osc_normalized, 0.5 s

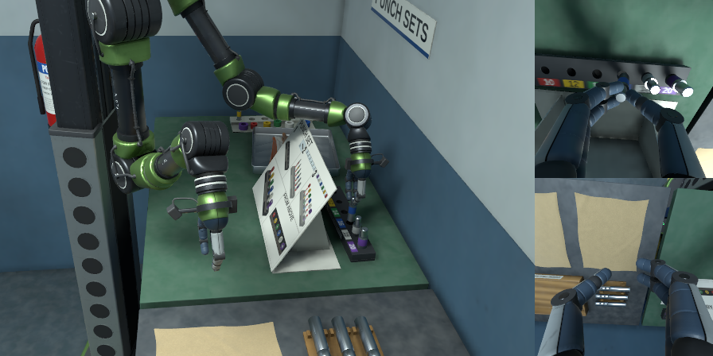R 307 -479 1097, 0 0 -100, -37 93 0, 34, tips 0 -26 146, 12 25 147, -12 25 147. L 636 18 939, -1 0 -100, 24 -97 0, 4, tips 0 10 145, 12 -9 146, -12 -12 147. Base. Camera 453 -1310 1798, -5 85 -52, 100 8 4

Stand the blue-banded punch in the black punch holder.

[0.000, 0.000, 0.000, 0.000, 0.000, 0.000, 0.46, 0.000, 0.000, 0.000, 0.000, 0.000, 0.000, 0.000, 0.000, 0.000, -0.002, -0.001, -0.043, 0.054, 0.007, 0.000, 1.00, 0.000, 0.000, 0.000, 0.000, 0.000, 0.000, 0.000, 0.000, 0.000, 0.000, 0.000, 0.000]
